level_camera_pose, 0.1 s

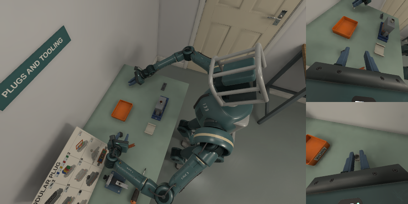R -167 1049 789, -80 57 -19, -23 -1 97, 16. L -169 970 328, 13 57 81, 99 -1 -15, 44. Base. Camera 1096, 1 86 51, 100 -2 0
R458762447420557481477499597016 L458742332513557581599499485044 B500500500

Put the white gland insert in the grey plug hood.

R467758442423557471464499593000
